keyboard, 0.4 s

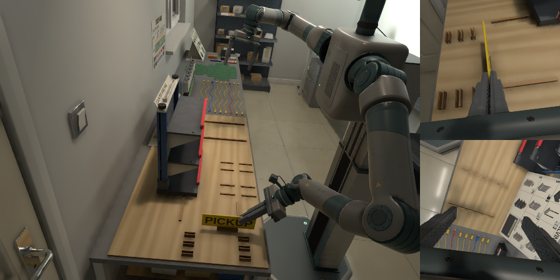R 177 428 1452, -20 98 -4, -96 -21 -20, 128. L 177 785 722, -71 70 4, 5 0 100, 3. Base. Camera 861, 4 53 85, 100 -7 0

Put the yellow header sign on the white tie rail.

L> d1 r10 x3
